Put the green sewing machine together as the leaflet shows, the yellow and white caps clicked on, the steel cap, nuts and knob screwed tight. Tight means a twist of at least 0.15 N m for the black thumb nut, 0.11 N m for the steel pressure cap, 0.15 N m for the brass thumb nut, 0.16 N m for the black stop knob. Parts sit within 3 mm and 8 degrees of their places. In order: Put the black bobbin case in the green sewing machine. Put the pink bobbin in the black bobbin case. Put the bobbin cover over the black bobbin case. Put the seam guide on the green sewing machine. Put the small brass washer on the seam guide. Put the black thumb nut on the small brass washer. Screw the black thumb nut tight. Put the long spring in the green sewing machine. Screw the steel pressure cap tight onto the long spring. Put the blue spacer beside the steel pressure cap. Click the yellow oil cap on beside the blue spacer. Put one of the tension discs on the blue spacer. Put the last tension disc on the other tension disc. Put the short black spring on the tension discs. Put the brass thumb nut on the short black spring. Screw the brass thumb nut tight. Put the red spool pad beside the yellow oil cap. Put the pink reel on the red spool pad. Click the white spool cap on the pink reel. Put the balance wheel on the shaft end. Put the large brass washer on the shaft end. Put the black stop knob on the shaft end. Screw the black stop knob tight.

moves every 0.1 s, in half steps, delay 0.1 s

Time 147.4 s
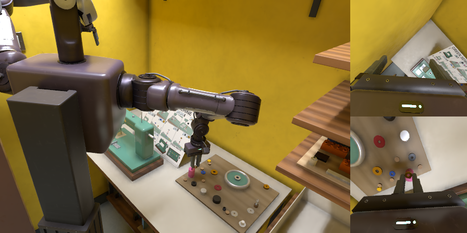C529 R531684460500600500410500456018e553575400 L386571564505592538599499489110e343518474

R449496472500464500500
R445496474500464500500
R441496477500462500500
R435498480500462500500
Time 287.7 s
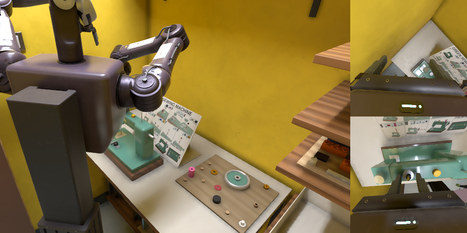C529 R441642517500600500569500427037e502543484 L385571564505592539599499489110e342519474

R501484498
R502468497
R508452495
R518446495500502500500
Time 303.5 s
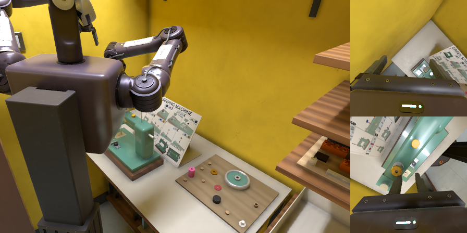C529 R436638512500600499493499400033e501545485 L385571564505592539599499489110e343519474

R532500513
R538500500
R541498491
R536498488
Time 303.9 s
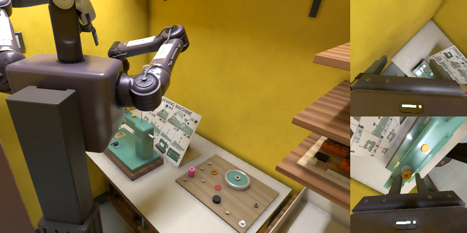C529 R440638516500600500493500400034e504544484 L385571564505592538599499489110e342519474

R527500477
R516500468
R503500459
R489498462
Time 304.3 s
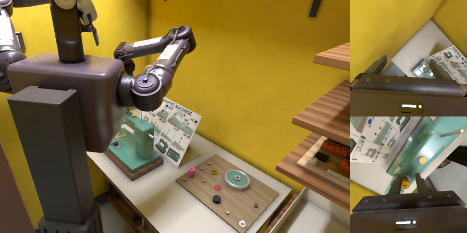C529 R447638514500600500492500400034e510544482 L385571564505592538599499489110e342519474

R477498476
R467500488
R463500498
R463500505
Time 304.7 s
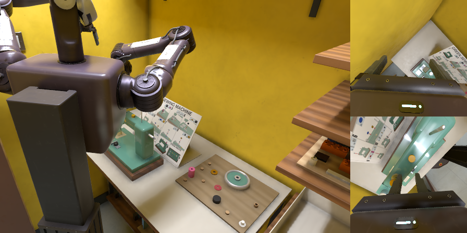C529 R442638507500600499493499400033e506544483 L385571564505592539599500489110e342519474

R470500514
R479500522
R492500531
R505500534
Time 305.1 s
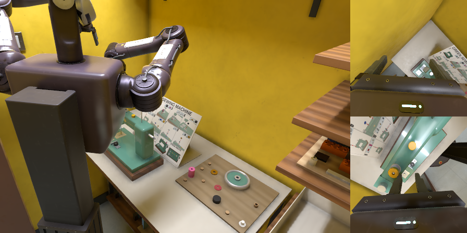C529 R436638511500600499493499400033e501545486 L385571564505592539599499489110e342519474

R517500525
R529498514
R538498503
R540498493
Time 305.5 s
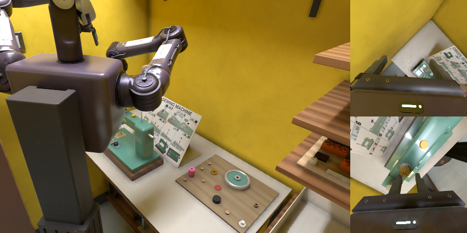C529 R438639516499600499493499400034e502545485 L384571564505592538599499489110e342519474

R537498486
R532498480
R518500469
R504500460
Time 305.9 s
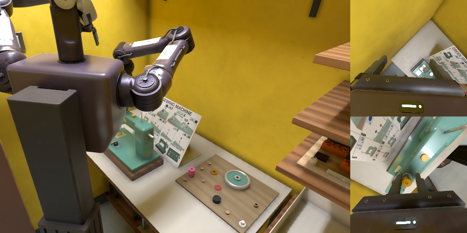C529 R446638515500600500493500400034e509545483 L385571564505592538599499489110e342519474

R490498463
R479498473
R471500486
R464500496
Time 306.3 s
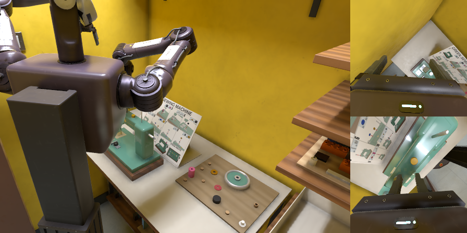C529 R444639508500600500493500400033e508545483 L386571564505592539599500489110e342519474

R463500505e466498512
R464500508e467496510
R471498508
R481498507
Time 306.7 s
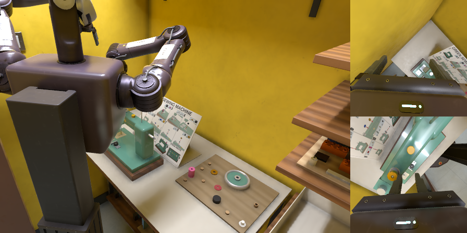C529 R437639508500600499493499400033e502544485 L385571564505592539599499489110e342519474

R490500512
R498500522
R504498527
R510498525
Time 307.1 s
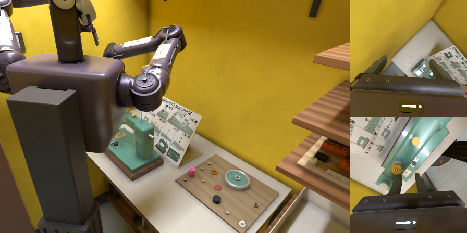C529 R435639512500600499493499400034e500544486 L385571564505592538599499489110e342519474

R520498520
R527498513
R528498504
R524500499
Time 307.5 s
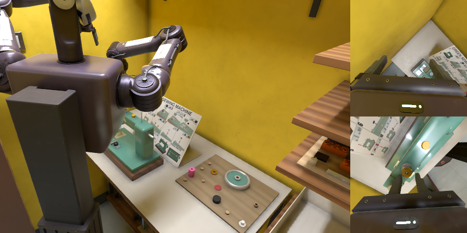C529 R439639517500600499493499400034e503545485 L385571564505592539599499489110e342519474

R514500497
hold
hold
hold
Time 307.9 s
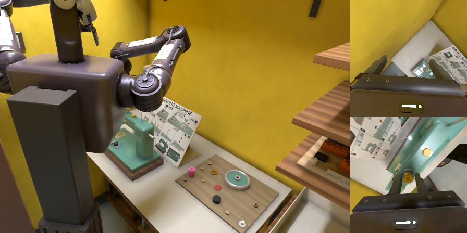C529 R442639517500600499493499400034e504545484 L385571564505592539599499489110e342519474

R501498498
R502498497500500500466
R502498497
hold
hold
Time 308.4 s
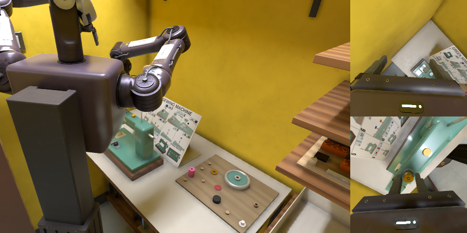C529 R442639517500600499493499400034e504545484 L385571564505592539599499489110e342519474

hold
hold
R500498496500508500500
R500498496500546500500
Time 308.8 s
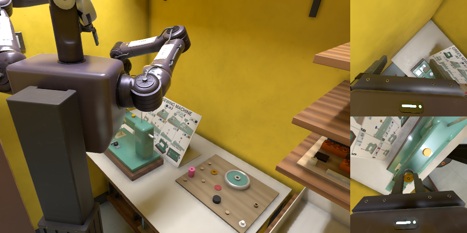C529 R442639517500600500492500400025e504544484 L385571564505592538599499489110e342519474

R500498496500586500500e496502502
R500498496500604500500e497500501
R499498497500608500500e496496500
R499498497500608500500
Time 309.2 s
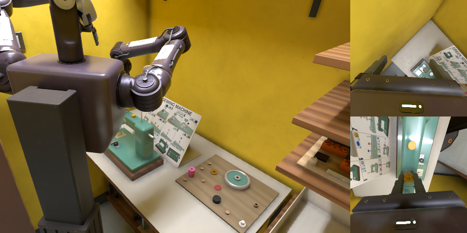C529 R442639517500600500434499425025e504545485 L385571564505592538599499489110e342519474

R499498497500608500500e496502502
R499498497500608500500e494498501
R499498497501608498500e494498501
R499498497501610498500e496502502
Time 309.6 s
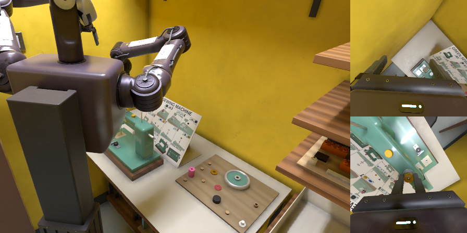C529 R441639517500600500400500497025e504545484 L385571564505592539599499489110e342519474

R499498497500610500500e498504503
R500498496500608500500e496502502
R500498496500608500500e498506503
R501498498500608500500e497500501
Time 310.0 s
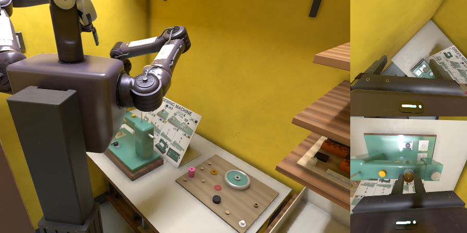C529 R441639517500600500438500579025e504545485 L385571564505592538599499489110e342519474

R503498499500610500500e496502502
R502498497500608500500e494498501
R502498497500610500500e496502502
R502498497500610500500e496502502
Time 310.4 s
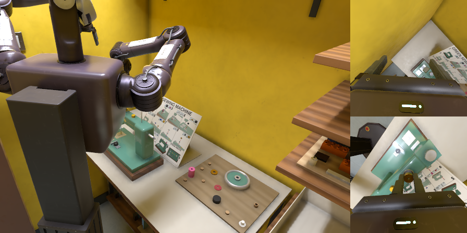C529 R441639518500600500505500600024e504545485 L385571564505592539599499489110e342519474

R502498497500610500500e499504502
R502498497500610500500e498506503
R499500497500602500500e496502502
R499500497500564500500
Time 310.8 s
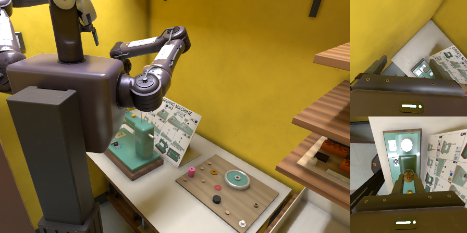C529 R441639518500600500582500558025e504545485 L385571564505592539599499489110e342519474

R502500497500524500500
hold
hold
R500498496500520500500
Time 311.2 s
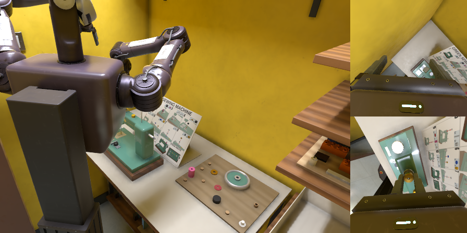C529 R441639518500600500587500549025e504545485 L385571564505592539599499489110e342519474

R500498496500536500500e499504502
R499498497500526500500
R501498498500510500500
hold
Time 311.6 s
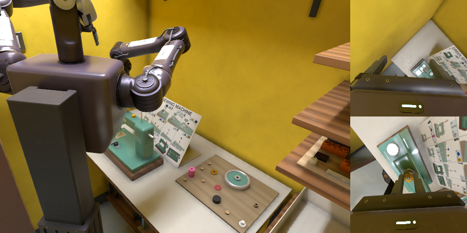C529 R442639517500600500594500533025e504545485 L385571564505592538599499489110e342519474

hold
R501498498500500500523
hold
hold
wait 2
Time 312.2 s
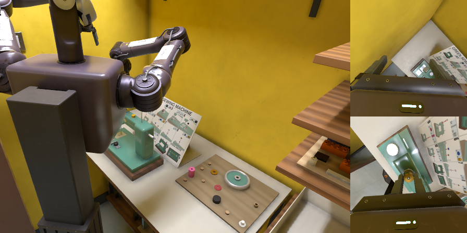C529 R442639517500600499594500533033e504546485 L385571564505592539599499489110e342519474

hold
R500498496
R500486496
R502470497
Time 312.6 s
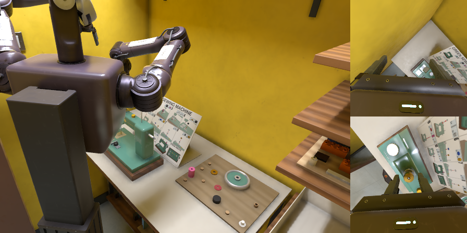C529 R441638517500600499594500533048e504545485 L385571564505592539599499489110e342519474

R510456499502494501500e500462481
R518448502502484501500e503452473
R531456501500474500500e511466476
R542474501498468499500e521480478
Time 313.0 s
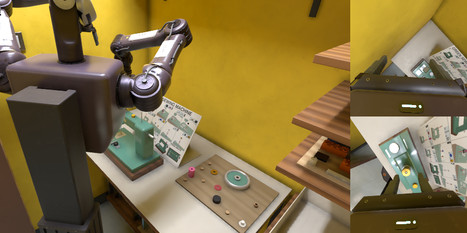C529 R445628518500600500590500544048e506537479 L385571564505592539599499489110e342519474

R551490502500464500500
R557500501500464500500
R563512495500464500500
R566524493500464500500
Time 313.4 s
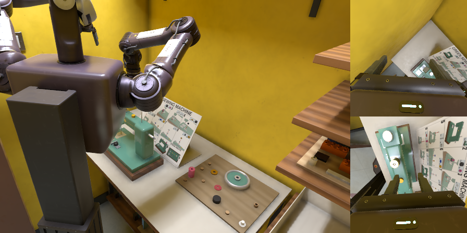C529 R455627519500600500577500564048e512535476 L385571564505592538599499489110e342519474

R571540489500462500500
R576552485500462500500
R579560480500464500500
R578560474500464500500
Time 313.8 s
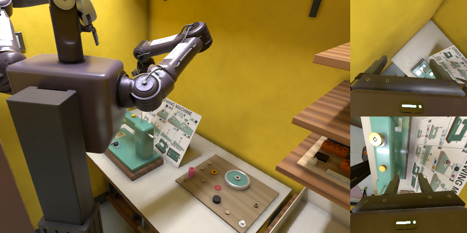C529 R472637516500600500555500583048e523539471 L385571564505592539599499489110e342519474

R577558469501464498500e557548474
R576554463501464498500e561554468
R575550457500464500500e560556458
R572546454500464500500e556552450
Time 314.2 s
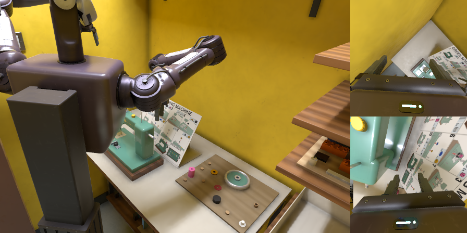C529 R489650509500600500530500595048e536548464 L385571564505592539599499489110e342519474

R569542447498464499500e549548446
R568540446499462497500e547546437
R566538445501462498500e544552428
R565536442500464500500e540554419
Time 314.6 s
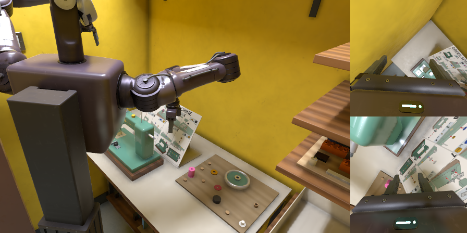C529 R506661497500600500499500600048e550563445 L385571564505592539599499489110e342519474

R565534442500464500500e530552415
R565534439500462500500e523550412 Le506498502
R563534438500462500500e514544412
R566534438501464498500
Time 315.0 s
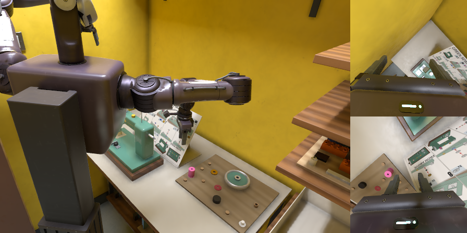C529 R519668486499600500475500597048e555572430 L386571564505592539599500489110e343519474

R565534439501464498500
R565532439498462499500e495516426
R563532438498462499500e493504434
R564532441501462498500e488502438
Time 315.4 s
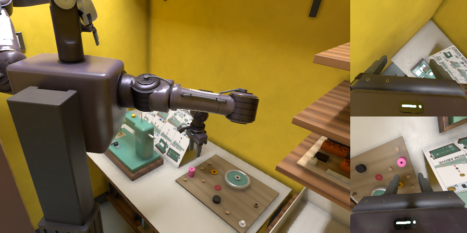C529 R536677471500600500446500584048e555578406 L386571564505592539599500489110e342518474

R565534439500462500500
R564532441500464500500
R563534438500464500500
R562536440500462500500
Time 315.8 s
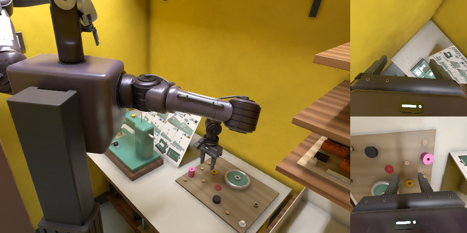C529 R549683459500600500427500569048e552578396 L386571564505592539599500489110e343519474

R556544446501466498500
R548550455501472498500e498500496
R530544472500482500500
R512530489500490500500
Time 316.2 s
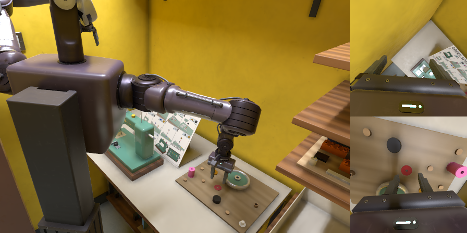C529 R561694448500600500413500550048e550577391 L386571564505592539599500489110e343519474

R500516496501486498500e509490520
R497504498501472498500
R497498498500448500500
R497496501500426500500
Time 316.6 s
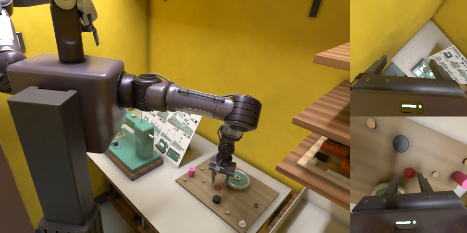C529 R562697448500600500404500527048e552575395 L385571564505592538599500489110e343519474

R498498499500414500500
R497498498500410500500e503496507
R498498499500412500500
R498498499500418500500
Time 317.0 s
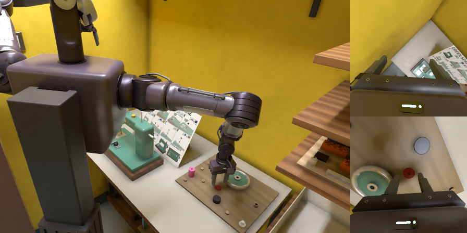C529 R562697448500600500408500462048e552574396 L386571564505592539599500489110e343519474

R497498498500438500500
R497498498500462500500
R498498499500482500500
R498498499500494500500
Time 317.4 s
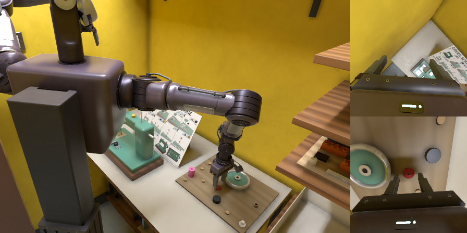C529 R562697448500600500425500434048e553573397 L386571564505592539599500489110e343519474

hold
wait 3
R496496500
hold
hold
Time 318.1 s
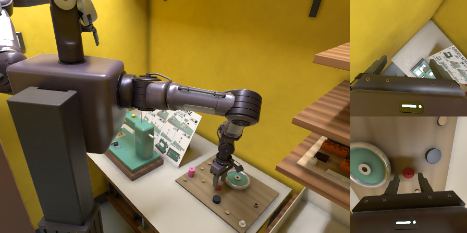C529 R561697448500600500426500433048e553573397 L386571564505592539599500489110e343519474

hold
R498512499
R498526499
R498530499
